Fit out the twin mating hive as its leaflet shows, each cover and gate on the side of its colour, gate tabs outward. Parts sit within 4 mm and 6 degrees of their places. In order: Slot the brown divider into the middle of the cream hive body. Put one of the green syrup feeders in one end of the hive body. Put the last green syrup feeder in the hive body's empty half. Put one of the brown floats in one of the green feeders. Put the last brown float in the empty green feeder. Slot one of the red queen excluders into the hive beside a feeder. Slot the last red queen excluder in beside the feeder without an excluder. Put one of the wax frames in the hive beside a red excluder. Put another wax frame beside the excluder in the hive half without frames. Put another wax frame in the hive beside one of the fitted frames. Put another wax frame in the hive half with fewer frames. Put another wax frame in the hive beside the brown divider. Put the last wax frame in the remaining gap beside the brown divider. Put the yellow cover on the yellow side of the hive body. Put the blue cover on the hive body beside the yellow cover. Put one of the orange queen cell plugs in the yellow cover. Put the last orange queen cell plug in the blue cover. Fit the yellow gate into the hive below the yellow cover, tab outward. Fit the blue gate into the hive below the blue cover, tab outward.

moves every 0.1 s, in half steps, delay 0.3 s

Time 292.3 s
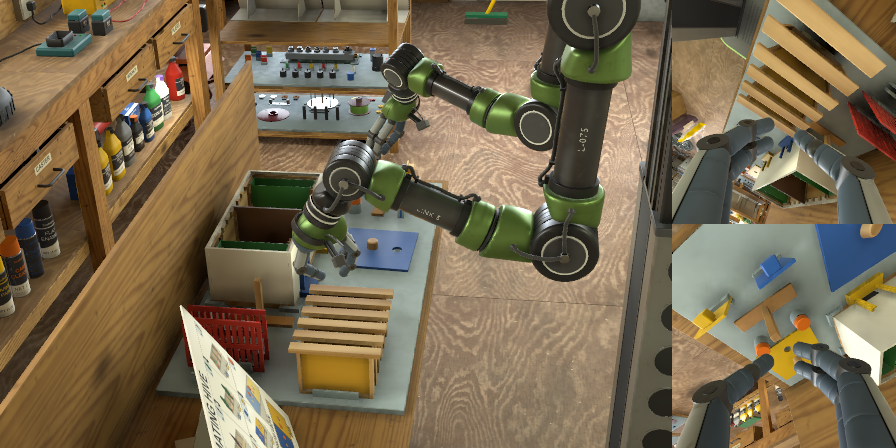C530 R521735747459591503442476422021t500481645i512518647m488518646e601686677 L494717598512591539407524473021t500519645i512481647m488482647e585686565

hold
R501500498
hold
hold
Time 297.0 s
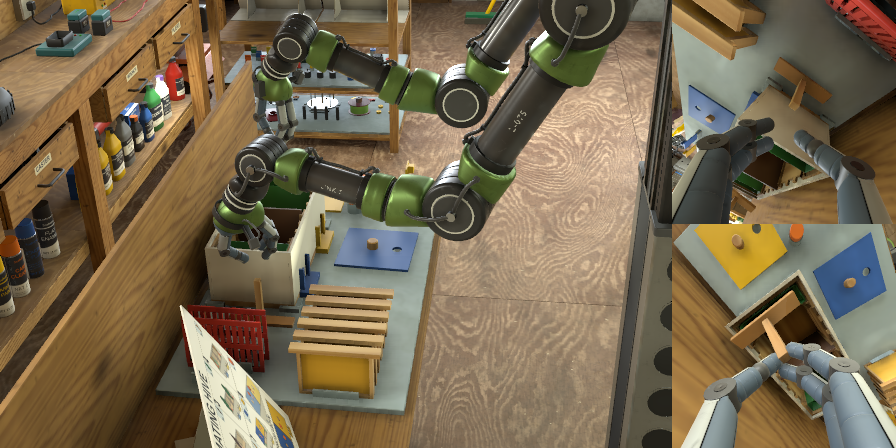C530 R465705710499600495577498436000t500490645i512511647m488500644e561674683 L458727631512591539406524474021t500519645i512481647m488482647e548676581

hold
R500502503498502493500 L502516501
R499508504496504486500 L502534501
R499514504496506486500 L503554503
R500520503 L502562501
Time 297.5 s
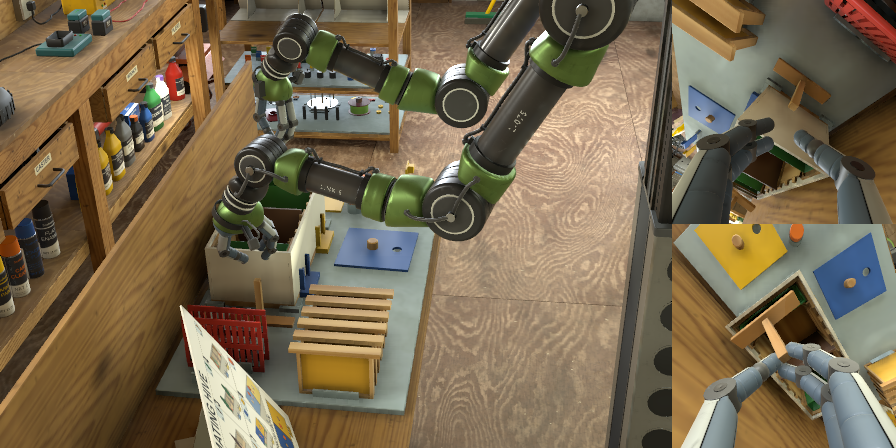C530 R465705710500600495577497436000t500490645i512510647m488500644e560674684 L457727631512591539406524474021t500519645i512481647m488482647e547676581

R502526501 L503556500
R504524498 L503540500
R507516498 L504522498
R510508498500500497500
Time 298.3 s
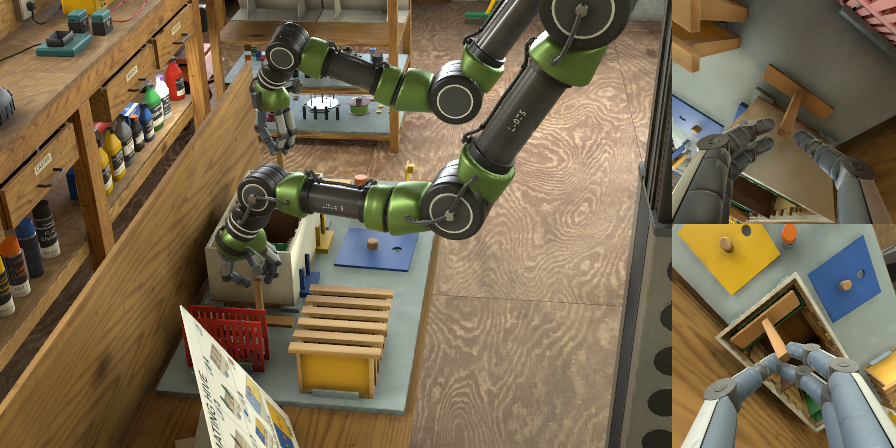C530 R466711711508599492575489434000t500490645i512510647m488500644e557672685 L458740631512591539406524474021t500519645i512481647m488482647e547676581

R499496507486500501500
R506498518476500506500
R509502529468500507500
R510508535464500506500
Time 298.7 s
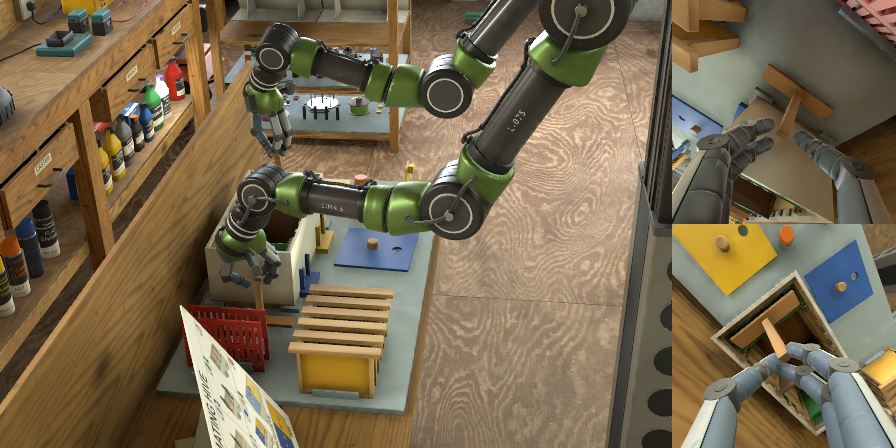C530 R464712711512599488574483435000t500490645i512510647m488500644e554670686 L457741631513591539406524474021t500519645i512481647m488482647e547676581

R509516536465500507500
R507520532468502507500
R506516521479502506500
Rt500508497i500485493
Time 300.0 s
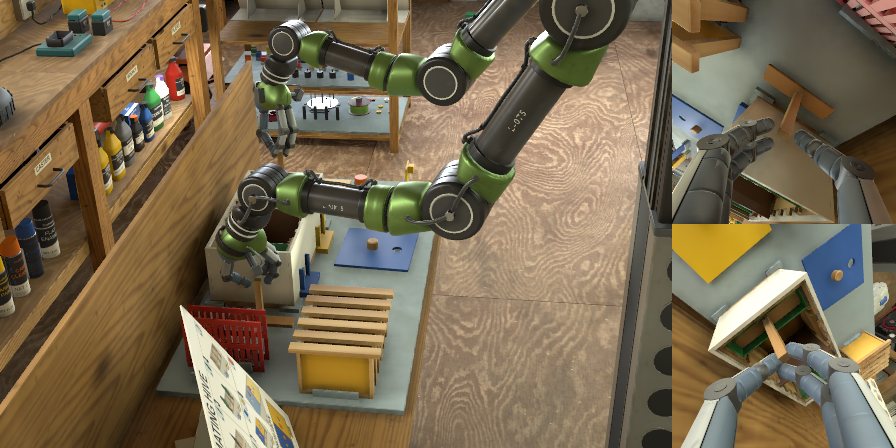C530 R465716719506591460575469442000t500489645i512510647m488500644e554668696 L457741631512591539406524474021t500519645i512481647m488482647e547676581

R503566500
R503552497
R503536497
R503524497
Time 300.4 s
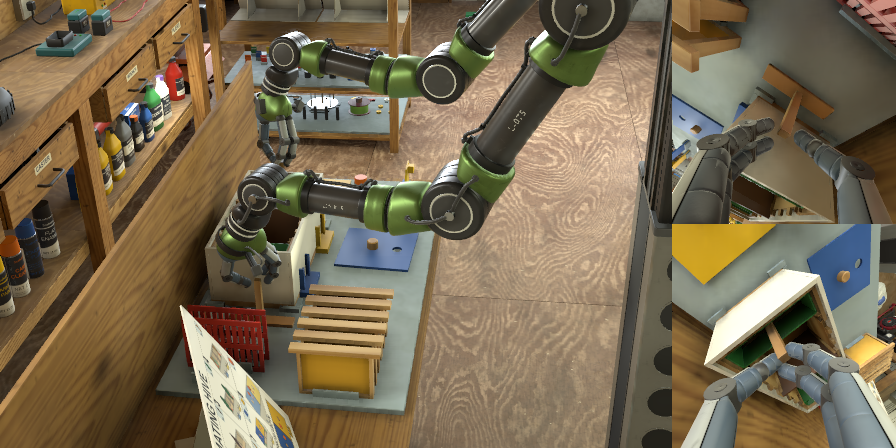C530 R465726720507590457576467444000t500489645i512510647m488500644e554667697 L457741631512591539406524474021t500519645i512481647m488482647e547676581

R501514498
R501504498
hold
hold
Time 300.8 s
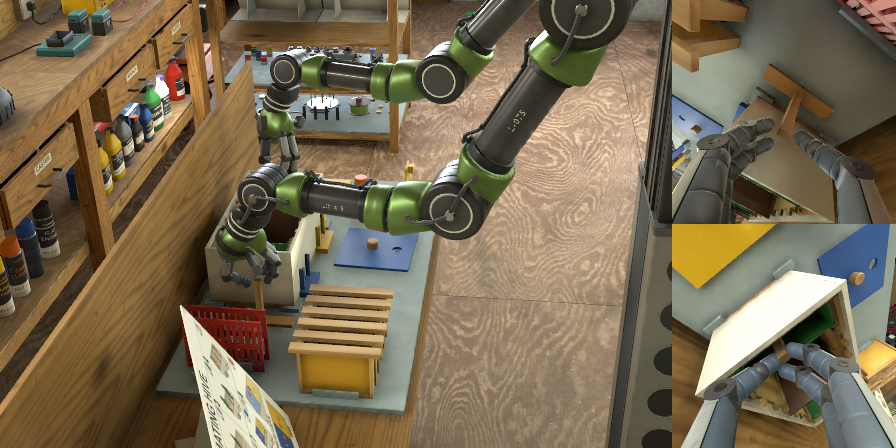C530 R466733719507590457576468444000t500489645i512510647m488500644e554667697 L457741631512591539406524474021t500519645i512481647m488482647e547676581

hold
hold
hold
R503496497
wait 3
Rt500504499i500492497 L503498500t500495500i500506500m500505500
Rt500501500i500499500m500499500
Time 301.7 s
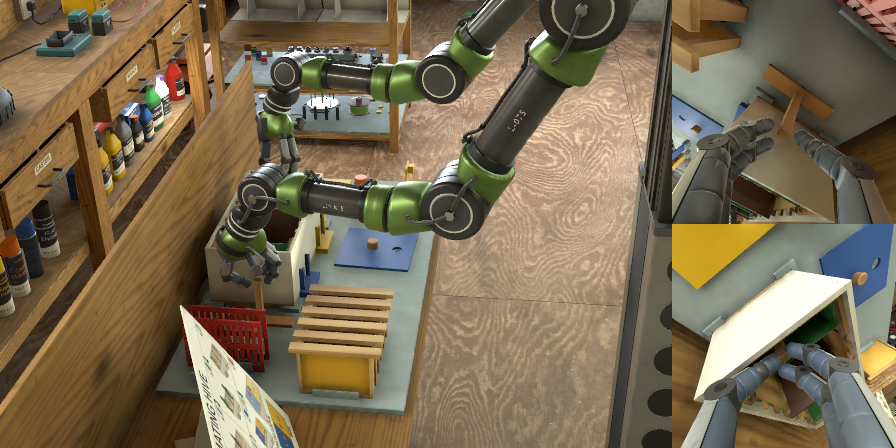C530 R465733719507590458576468443000t500489645i512510647m488500644e554667697 L457741631512591539406524474021t500519645i512481647m488482647e547676581

Rt500499500i500502500m500502500 Lt500495500i500506500m500506500
R504496498t500497499i500503499m500503500 Lt500495500i500506500m500506500
R504488498t500496499i500503499m500505500 Lt500495500i500506500m500506500
R504478498t500493499i500505499m500511501 Lt500495500i500506499m500506499
R501468498t500496500i500504500m500512502 Lt500501500i500501499m500506500
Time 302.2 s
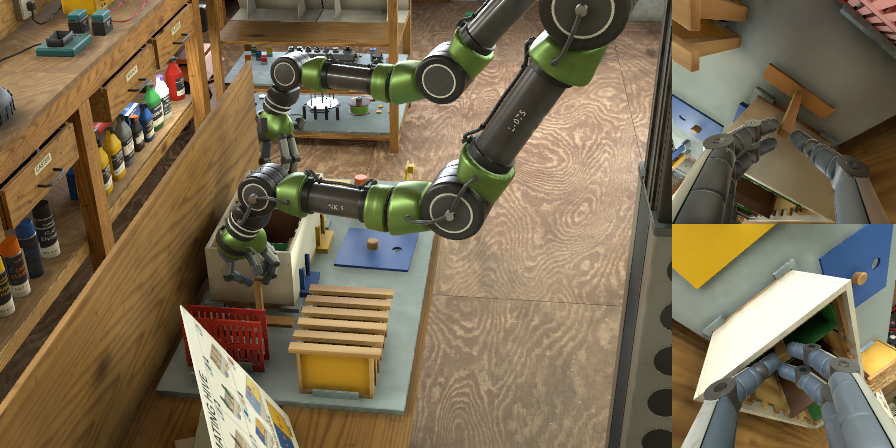C530 R465733719507590458576468443001t500488646i512512648m488500644e554667697 L458741631512591539406524474010t500514645i512487647m488487647e547676581

R501462498t500498501i500502500m500510502 L503496500t500497498i500505498m500502499
R501456498m500506502 L503478500t500492497i500508497m500504498
R503454497m500504501 L503456500t500487494i500511495m500506496
R503458497 L501424498i500512495
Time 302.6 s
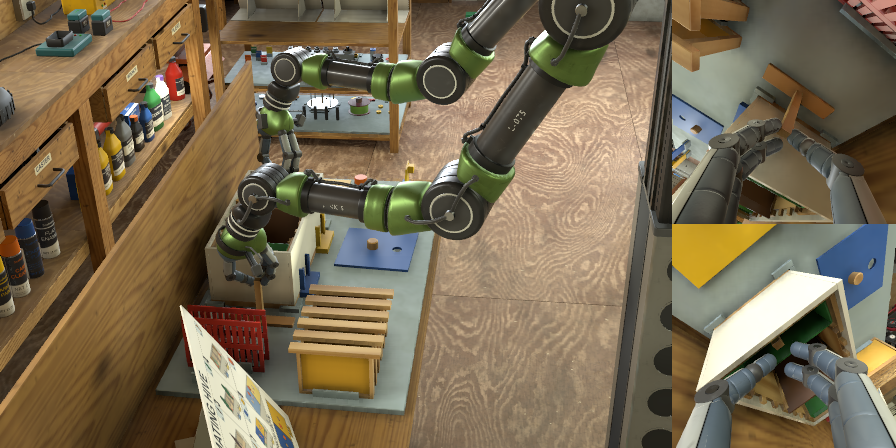C530 R466729719507590458576468443015t500482645i512517647m488511645e554668697 L458740631512591539406524474004t500513646i512489648m488494647e547676581

R504468498 L503402497t500490496i500513495m500504498
R503480500 L501384498500502500500t500492497i500514494
L503378503499502502500
R501496498 L502380520493500502500
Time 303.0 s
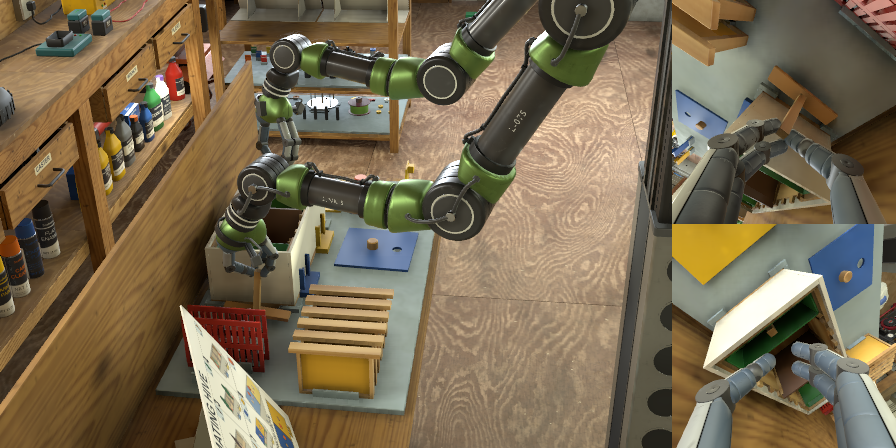C530 R466722719506590458576468443017t500482646i512517647m488516646e555668697 L458732632512591539406524474000t500509644i512488648m488498644e548676581

L502390541486500504500
L502418575475498508500
L501448601467498511500
L502482612464498511500
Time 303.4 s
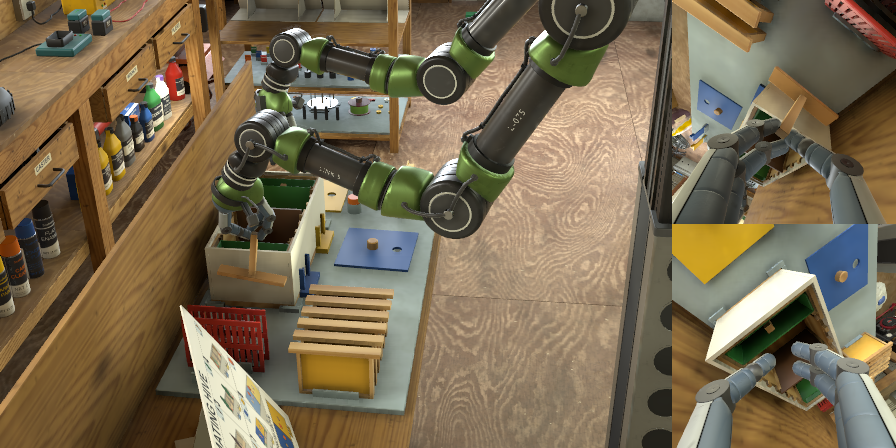C530 R466720719507590458576468443017t500482646i512517647m488516646e554668697 L458711633511592537406522474000t500509644i512488648m488499643e545674584

L502502609464498511500
L502510588470498511500
L501510564478498507500
L501506533488498505500
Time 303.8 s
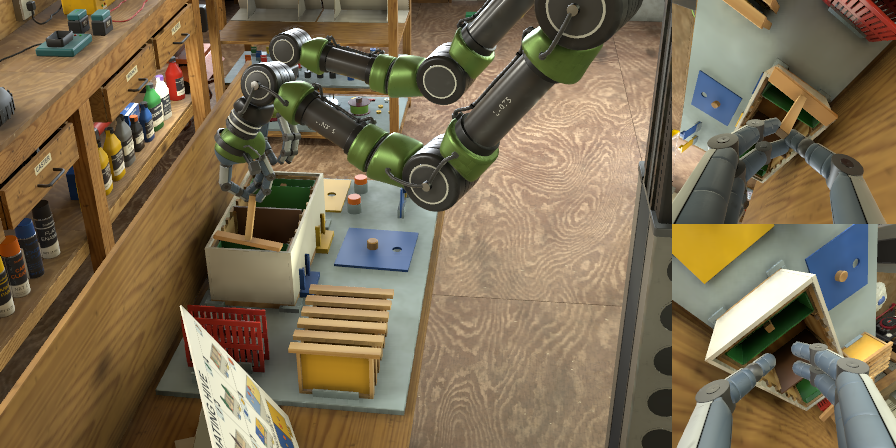C530 R466720719507590458576468443017t500482646i512517647m488516646e554668697 L457703650505598518405511470000t500509644i512488648m488499643e540666599

hold
hold
L503498497
hold
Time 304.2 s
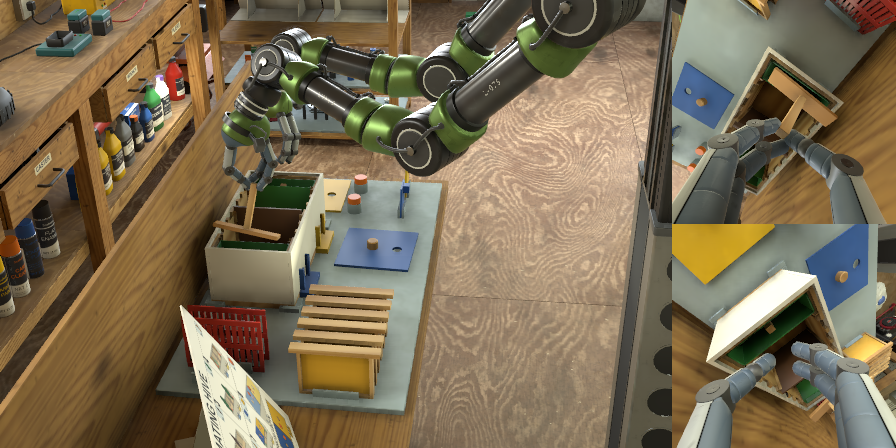C530 R466721720507590458576468443017t500482646i512517647m488516646e554668697 L457705661501600505405503468000t500509644i512488648m488499643e538661607

hold
L498504499495494490500
L494510498490490484500
L494518498492490485500
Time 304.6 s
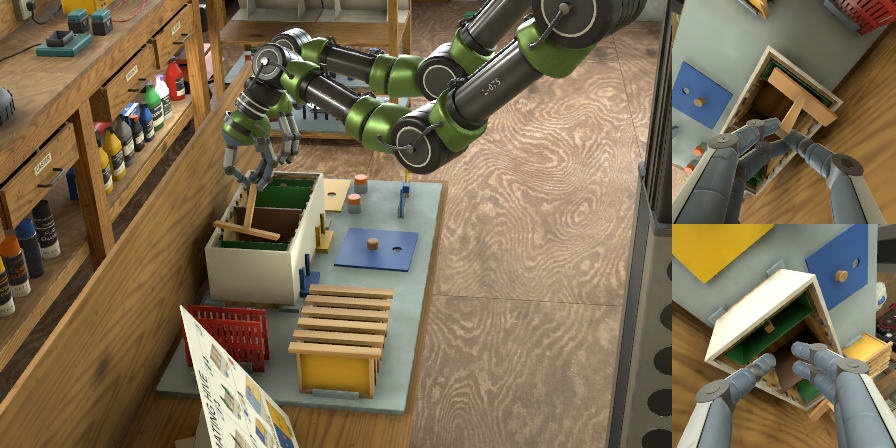C530 R466720719507590458576468443017t500482646i512517647m488516646e554668697 L457705661501600505405502467000t500509644i512488648m488499643e538661607

L498522496i500515494
L503526497
L504522495500500500500
L508516496
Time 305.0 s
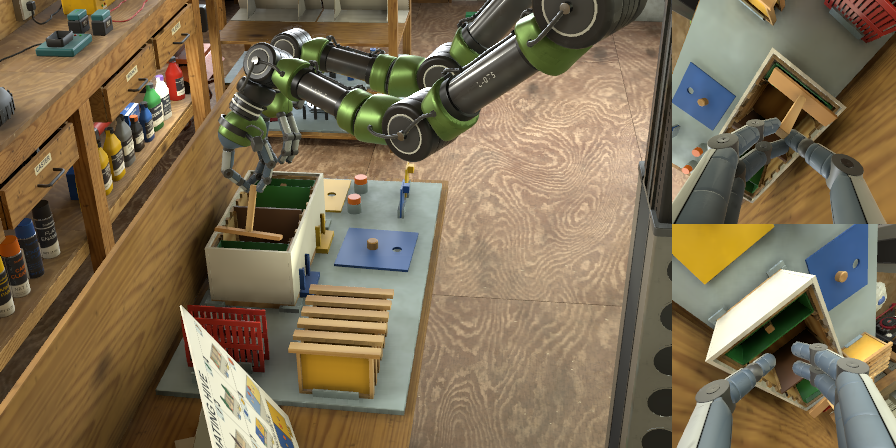C530 R466721720507590458576468443017t500482646i512517647m488516646e554668697 L456708661508600501408508463000t500509644i512488648m488499643e534655610

L510510495500500497500
L501508498499500492500
L493506499499500486500
L490502502
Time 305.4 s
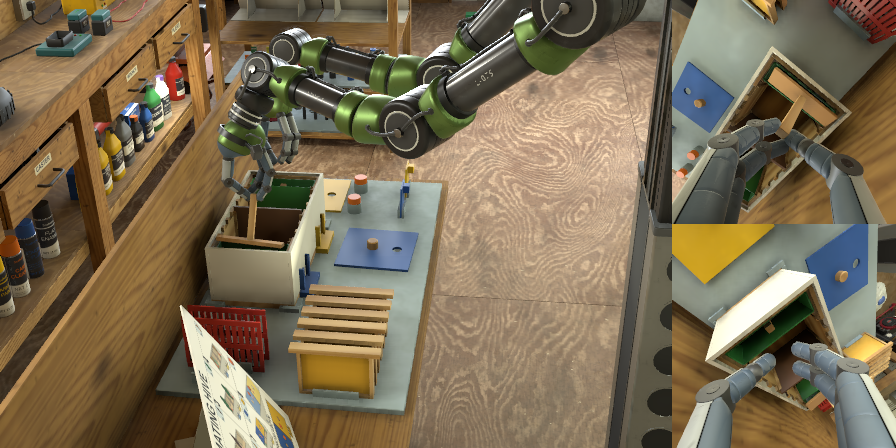C530 R466720719507590458576468443017t500482646i512517647m488516646e555668697 L456712661509600501408508462000t500509644i512488648m488499643e534655610

L494500500504500493500
L496498492514500496500
L497496479525500495500
L497502466534500494500
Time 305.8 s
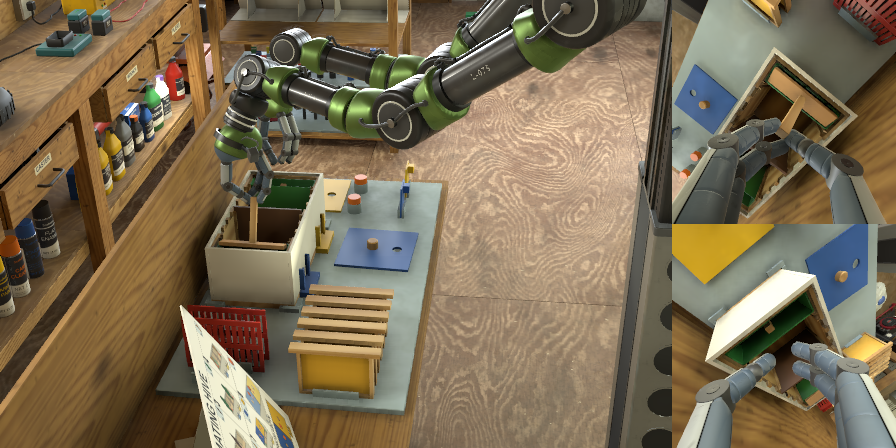C530 R466721720507590458576468443017t500482646i512517647m488516646e554668697 L455713661515599500408514462000t500509644i512488648m488499643e530650612

L495506459538500493500
L495514459536500494500
L496520465534500494500
L499516476
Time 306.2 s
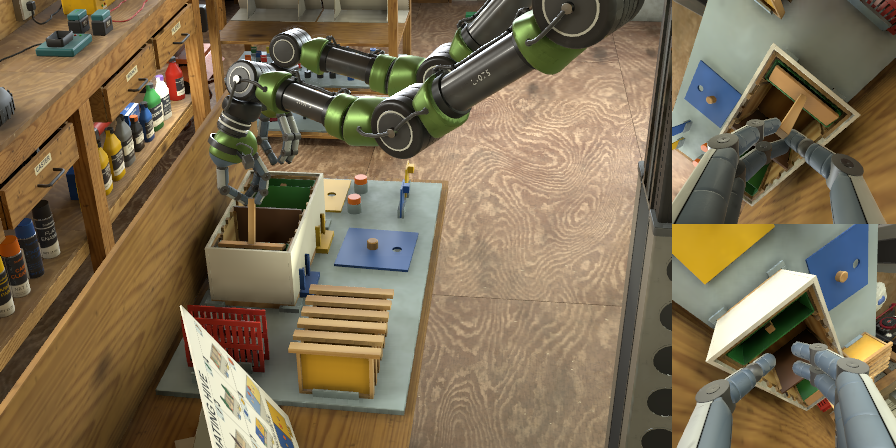C530 R466720720507590458576468443017t500482646i512517647m488516646e555668697 L454713659518597515409523465000t500509644i512488647m488499643e531657604

hold
L503500497503500500500
hold
Lt500493497i500516493
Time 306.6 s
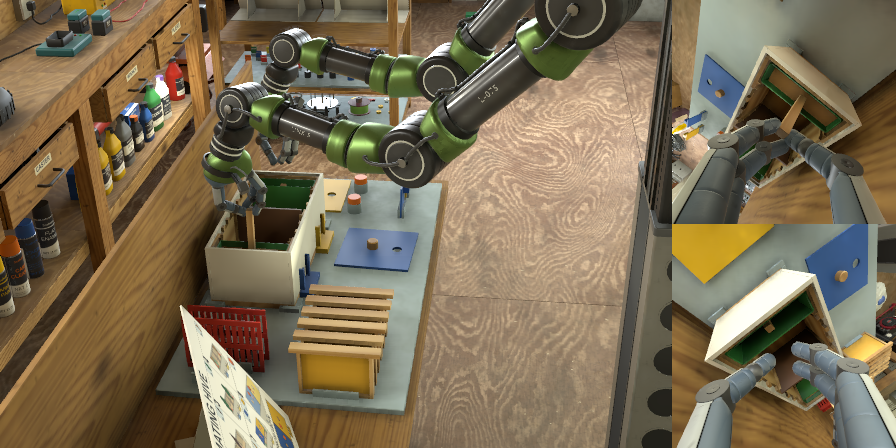C530 R466720719507590458576468443017t500482646i512517647m488516646e554668697 L453716654521593531410531470000t500509644i512488647m488499643e533662597

hold
L501498496
hold
L501498496
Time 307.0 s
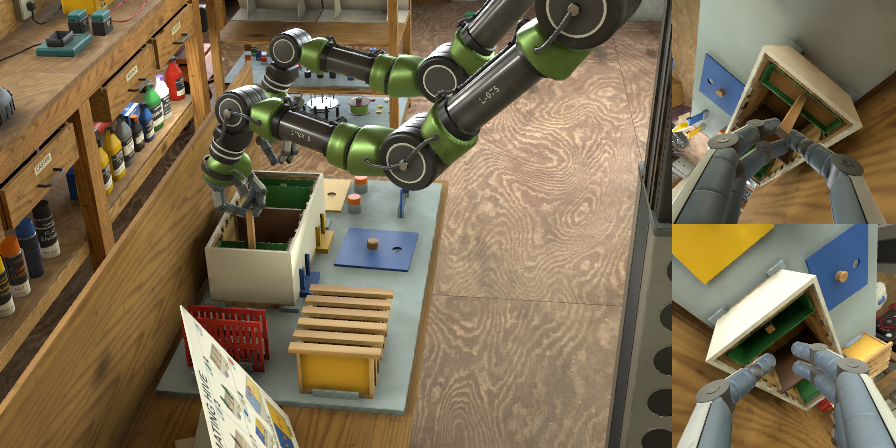C530 R466720720507590458576468443017t500482646i512517647m488516646e555668697 L454716654521592532410531470000t500509644i512489647m488499643e533662597

L501498496
hold
hold
hold
L502514494503502500500
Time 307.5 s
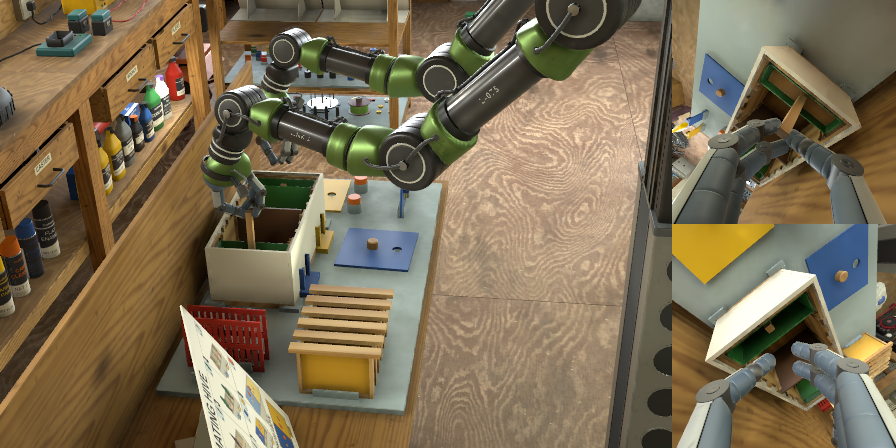C530 R466720720507590458576468443017t500482646i512517647m488516646e554668697 L453716653521592532410531470000t500510644i512489647m488499643e532662597

L501530490506502500500
L502556488
L501568493
L503566497
L501552498
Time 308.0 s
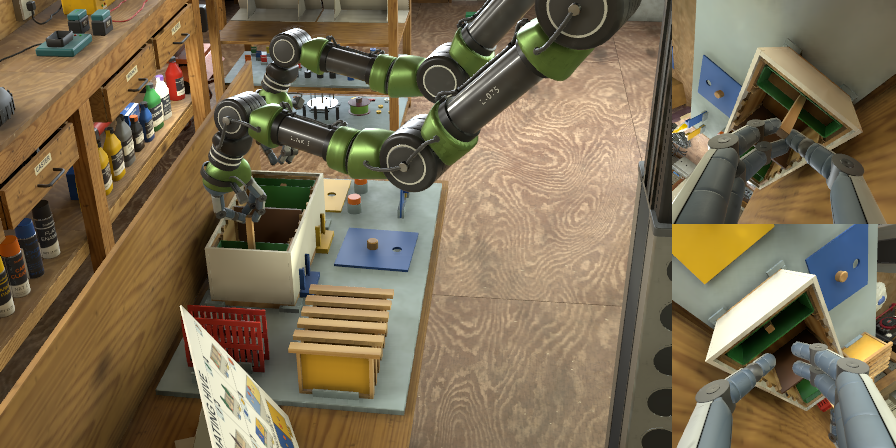C530 R466720720507590458576468443017t500482646i512517647m488516646e554668697 L453721653522592534410532471000t500510644i512489647m488499643e533663596

L503536497
L503524497
L503512497
hold
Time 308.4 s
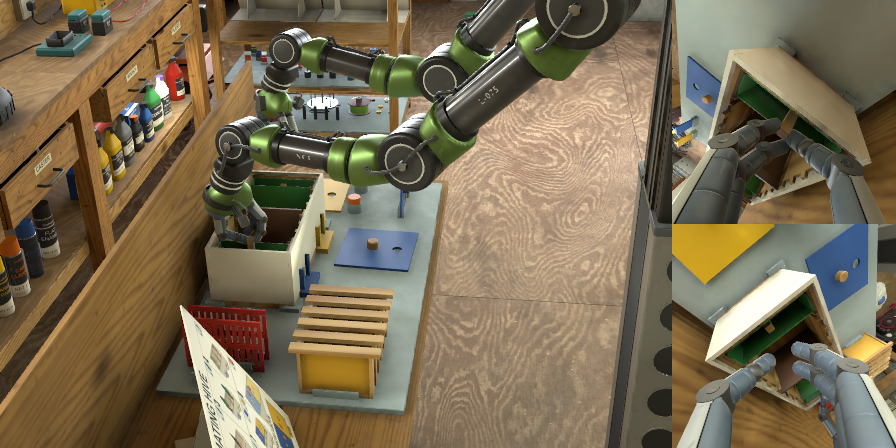C530 R466720720507590458576468443017t500482646i512517647m488516646e554668697 L453732652522591534410533472000t500510644i512489647m488499643e532662596

hold
hold
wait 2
L503498500
hold
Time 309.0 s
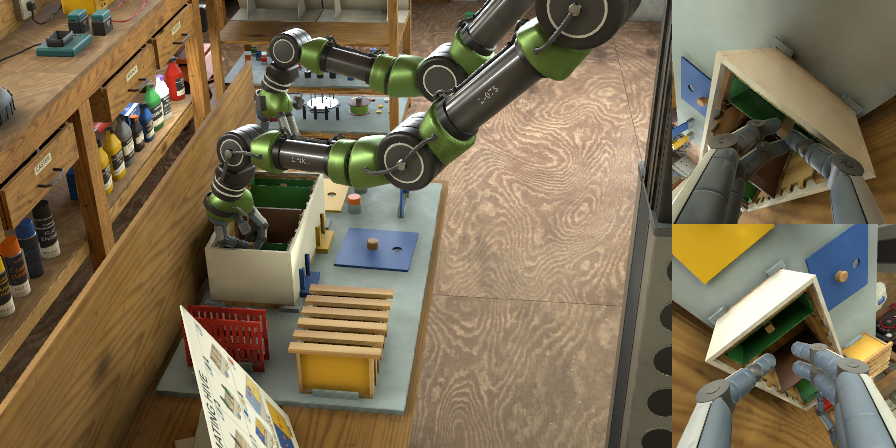C530 R466720719507590458576468443017t500482646i512517647m488516646e555668697 L453734652522591534410532471000t500510644i512489647m488499643e532662596

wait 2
R500498487501510498500t500501500 Lt500495498i500512494
R499498476503522500500t500504498i500497499m500498499 Lt500498500i500504499m500501500
R498498459505538497500t500502500i500498500m500498500 Lt500501500i500499500m500499500
R496500446507550495500t500504499i500497499m500498500 L504494498t500502500i500498500m500497500
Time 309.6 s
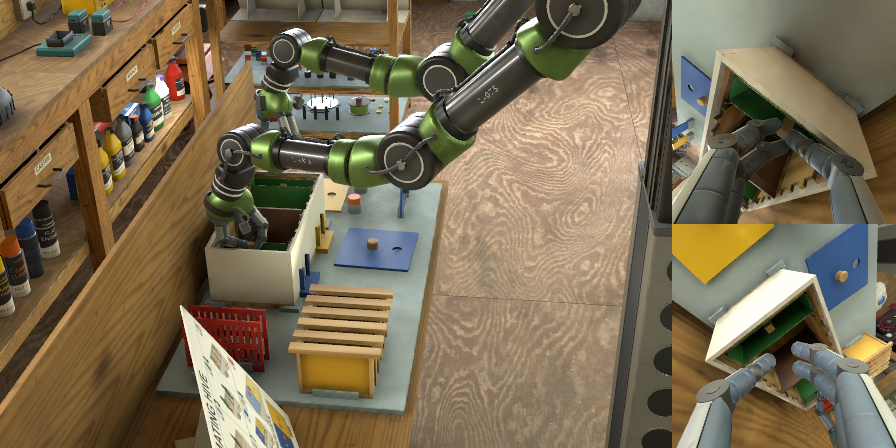C530 R466720719506590458575468442017t500482646i512517647m488516646e555668697 L453734653522591534410532471000t500510645i512489647m488499643e532661596

R492498438508560494500t500507498i500495499m500495499 L503478497t500503499i500497499m500496500
R492500435508564494500t500499500i500500501m500500501 L502460494500494500500t500504500i500496500m500495501
R492498433508566491500t500497501i500501501m500501501 L499452483497476500500t500506500i500496500m500490502
R492500433508566491500m500502501 L495456469494456498500t500504501i500497500m500489503
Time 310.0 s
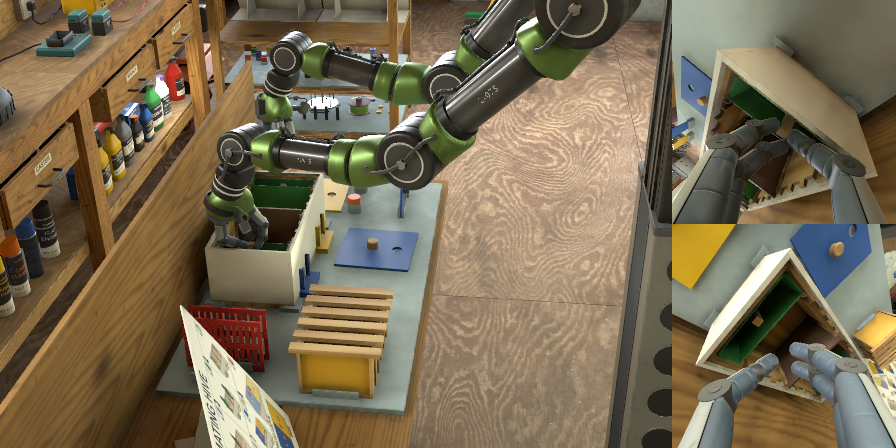C530 R464721711497592460555468423009t500487644i512513646m488514646e558671691 L453733653522591534410532471003t500512645i512486647m488497643e532662596

R492500433506568490500 L492462459491438498500i500499499m500491502
R492500433506568490500 L489466454490430497500m500494501
R492500433503566490500 L489470451490426497500m500497501
R492500433502566488500 L489470451490424494500
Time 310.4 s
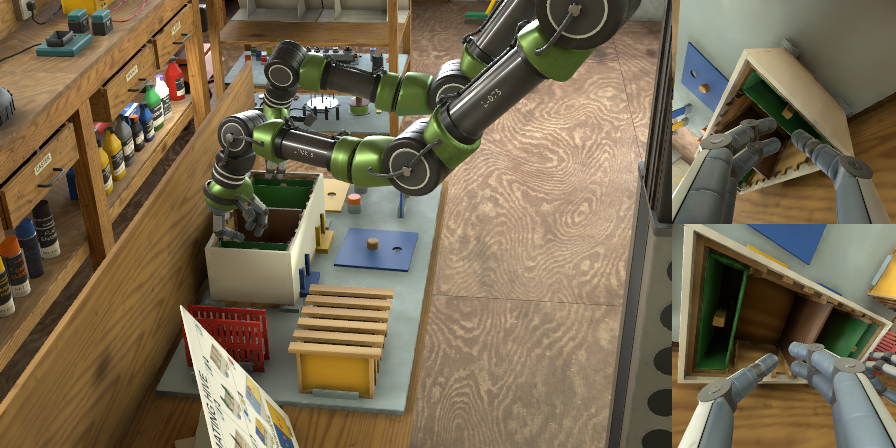C530 R463721700487594468518470406012t500485645i512514647m488514647e558673683 L452725649515592536419532451015t500517645i512483647m488487646e534664595

R490500434501566490500 L489470451491424492500
R490500434500566494500 L488468453491424492500
R492498435496564505500 L488468453494424495500
R496500436494562516500 L489470454497426497500
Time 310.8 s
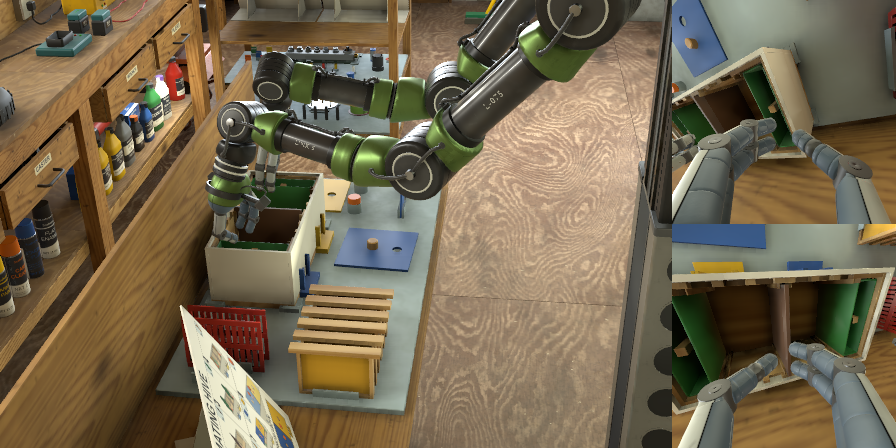C530 R461721688482595476477472407013t500485645i512514647m488514647e553670678 L450720640501594534451530418017t500518646i512483646m488484647e534664594

R498500438490562521500 L492470454508428506500
R496500436486562520500 L493472455516432519500
R493500437479562516500 L496474455522432524500
R493502437474560512500 L493474455526432522500
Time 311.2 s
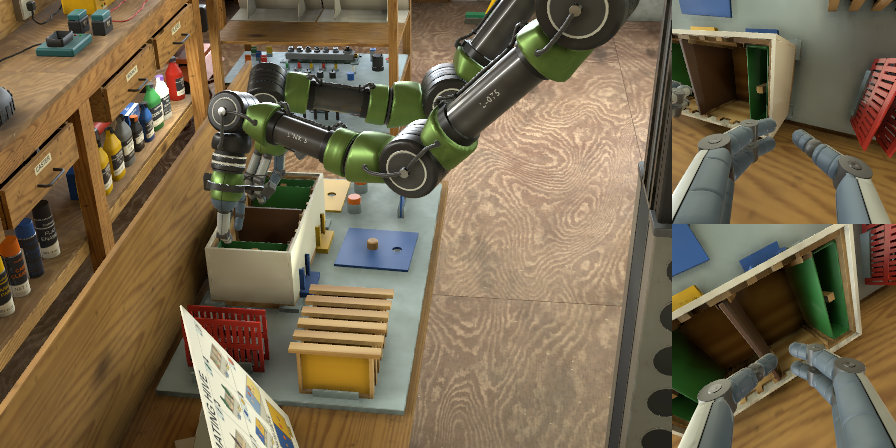C530 R459722677467593483445467423013t500484645i512514647m488514647e554671673 L447714632487594530493530405017t500518646i512483646m488484647e533664593

R492502438472560508500 L491474455531432519500
R491500437471560504500 L488474456534434516500
R491500437469560497500 L489474454535434511500
R491500437468558494500 L490472453536434507500
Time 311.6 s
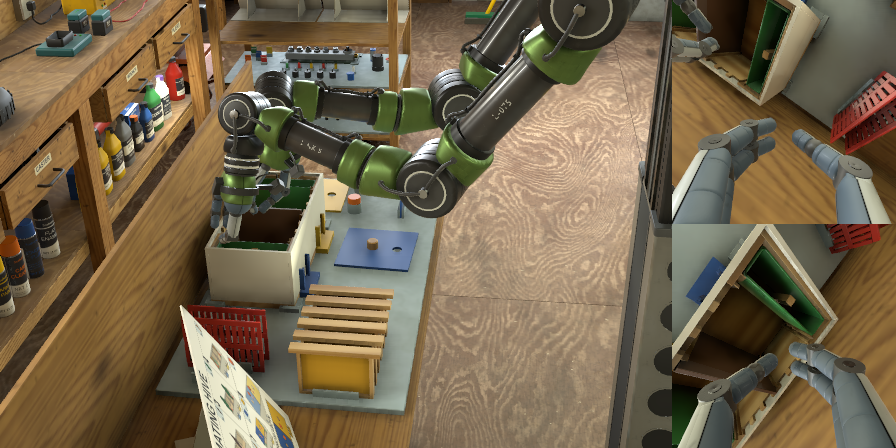C530 R457722666454588486425453454013t500484645i512514647m488514647e556672670 L445710624461586533527545415017t500518646i512483646m488484647e540671586

R491500437467558490500 L490472453539434504500
R492500438468558488500 L489470454543436502500
R491498440470558483500 L489470454544438498500
R491500440474556478500 L488470453545440493500
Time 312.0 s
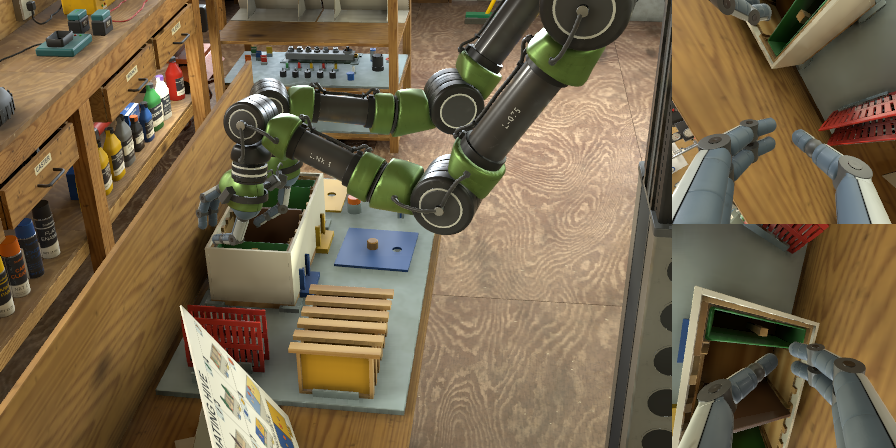C530 R455722654451586487413450493013t500484645i512514647m488514647e553670668 L442705616443576531553563444017t500518646i512483646m488484647e544674580

R489498441477556475500 L486470451545440491500
R489498441479558472500 L486470451546440486500
R490498444485558469500 L488470453546440486500
R491498443490556468500 L488468453544440485500
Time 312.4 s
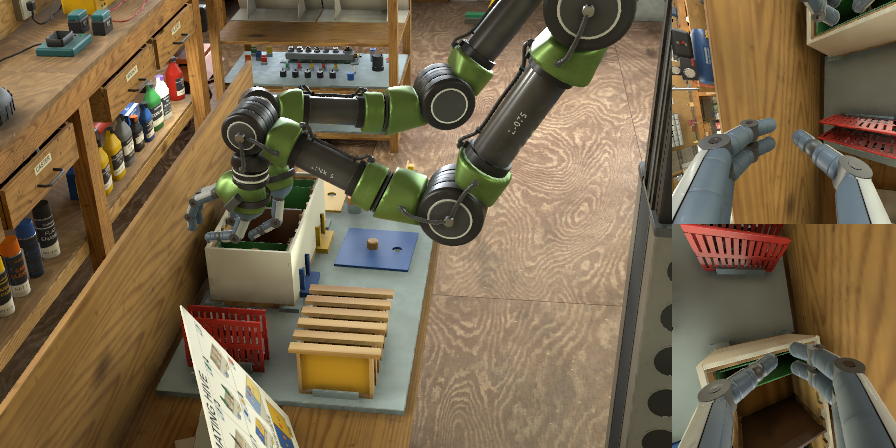C530 R453723643458590489413463532013t500484645i512514647m488514647e547666666 L439700608433569527569571486017t500518646i512483646m488484647e544676575

R492498441491558477500 L488468453544440482500
R494498440489562488500 L488468453542440478500
R495500438488564498500 L488468456539438475500
R493500437490566505500 L487468457536438473500
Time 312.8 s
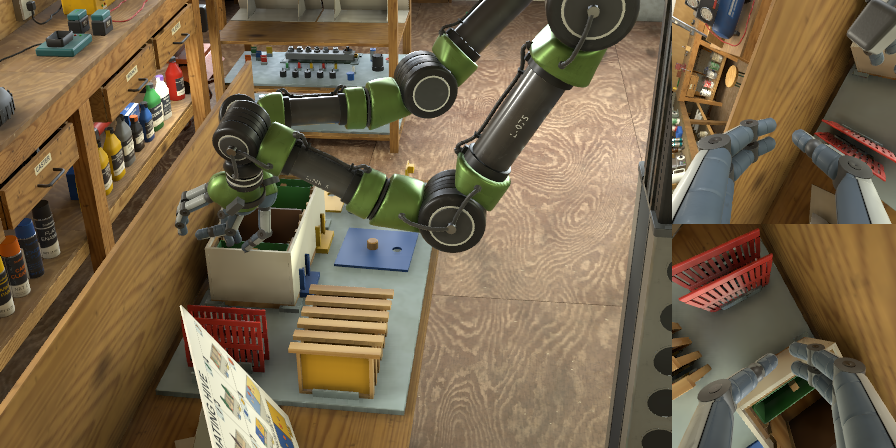C530 R451723633472596495425482564013t500484645i512514647m488514647e539658662 L437694599431569520572562532017t500518646i512483646m488484647e543675571

R493500437491566508500 L485468459532438469500
R493500437491566511500 L487470457528438466500
R492500435491566511500 L485468459526436467500
R492500435494566510500 L487470460520434467500
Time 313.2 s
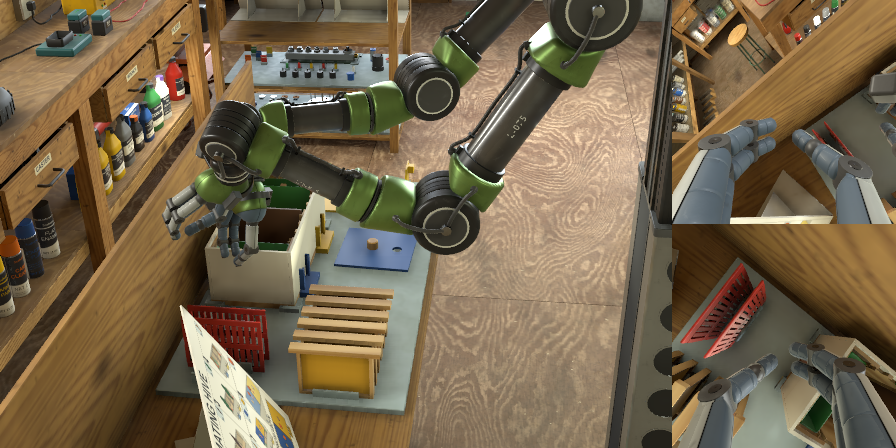C530 R449723622471596501457486589013t500484645i512514647m488514647e542660658 L434689591437577511560539570017t500518646i512483646m488484647e539673567

R492500438494564510500 L487470463516436466500
R494500442495558512500 L487472466511440465500
R496500455497546510500 L491478474507454467500
R499498467496534507500 L494484485502470473500
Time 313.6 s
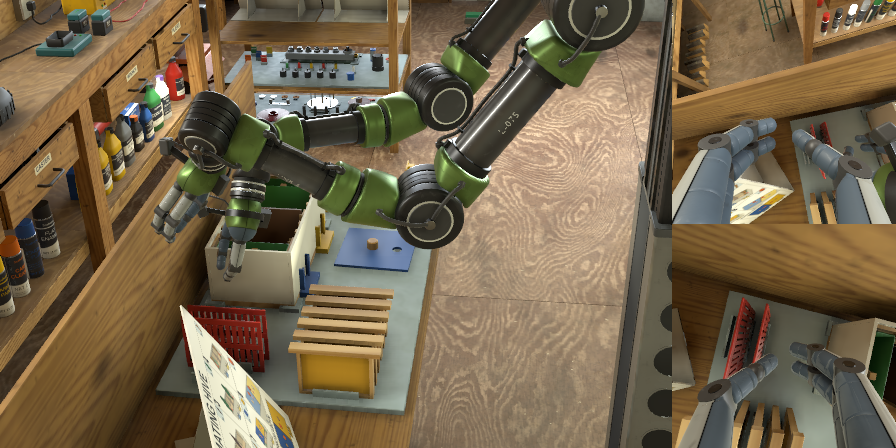C530 R447723610468594510496489599013t500484645i512514647m488514647e546662652 L431684583452588500533518593017t500518646i512483646m488484647e531668565

R500498484499520504500 L500490494500486482500
R501498496 L503494500499494492500
L503498503
hold
